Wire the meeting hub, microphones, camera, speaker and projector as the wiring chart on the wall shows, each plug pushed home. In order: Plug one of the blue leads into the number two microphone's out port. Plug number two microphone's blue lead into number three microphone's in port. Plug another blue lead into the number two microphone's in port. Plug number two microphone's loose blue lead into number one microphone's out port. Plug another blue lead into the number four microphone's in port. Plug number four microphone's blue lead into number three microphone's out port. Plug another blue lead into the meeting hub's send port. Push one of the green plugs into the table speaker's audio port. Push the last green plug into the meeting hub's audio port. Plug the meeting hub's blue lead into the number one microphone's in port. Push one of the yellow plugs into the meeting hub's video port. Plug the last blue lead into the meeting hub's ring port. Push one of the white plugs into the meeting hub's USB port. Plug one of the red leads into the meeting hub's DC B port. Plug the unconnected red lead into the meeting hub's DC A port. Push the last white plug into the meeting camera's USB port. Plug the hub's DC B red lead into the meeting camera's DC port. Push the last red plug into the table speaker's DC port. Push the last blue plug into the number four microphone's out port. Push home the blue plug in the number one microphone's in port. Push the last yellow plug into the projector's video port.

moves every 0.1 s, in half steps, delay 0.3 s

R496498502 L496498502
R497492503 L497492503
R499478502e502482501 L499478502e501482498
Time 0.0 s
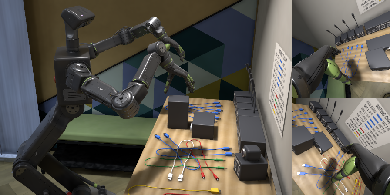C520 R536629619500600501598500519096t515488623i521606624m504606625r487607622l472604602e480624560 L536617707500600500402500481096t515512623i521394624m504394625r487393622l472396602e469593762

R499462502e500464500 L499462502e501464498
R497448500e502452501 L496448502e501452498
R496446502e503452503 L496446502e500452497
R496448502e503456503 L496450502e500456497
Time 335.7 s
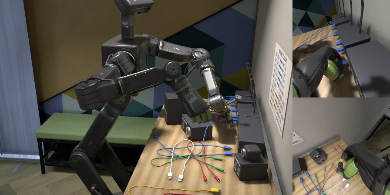C520 R555628537539583540542523412005t518532606i518562607m507543574r490541566l479539559e452600522 L613693656542591495484502401004t517467607i519441610m506455562r489456555l478458550e571611694

L504496501
Lt503481489i504521486m500500501l500500501
Lt503478487i505524483
Lt504475484i506526480
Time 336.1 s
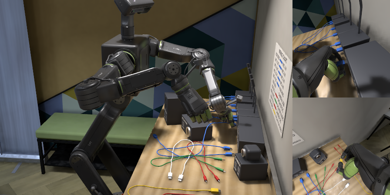C520 R555628537539583540542523412005t518532606i518562607m507543574r490541566l479539559e452600522 L615693656542591495484502401004t517467607i519441610m506455562r489456555l478458550e571611693

Lt504473481i506528477
L502500501t505470478i508530474
Lt505469477i508531473
hold
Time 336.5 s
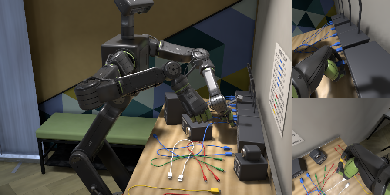C520 R555628537539583540542523412005t518532606i518562607m507543574r490541566l479539559e452600522 L615693656542591495484502401004t517467607i518441610m506455563r489456556l477458551e571611693

Lt505470477
L503498503t505470476i508532471
L506498502498494499500t506469475i509533470
L507498501498488499500
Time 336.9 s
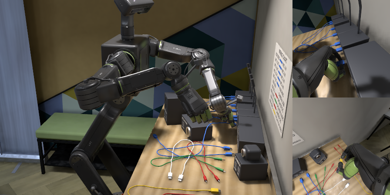C520 R555628537539583540542523412005t518532606i518562607m507543574r490541566l479539559e452600522 L615693655542591495484502401003t517466607i518440610m506455563r489456556l477458551e571611693

L510498501500490500500t506470476
L513498501
L514498502
L514498502498500499500
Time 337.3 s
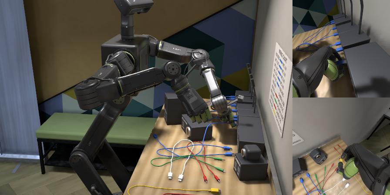C520 R555628537539583540542523412005t518532606i518562607m507543574r490541566l479539559e452600522 L615693655542591498490502401003t515465606i518439610m506455563r489456556l477458551e571612691

hold
L509496502
hold
hold
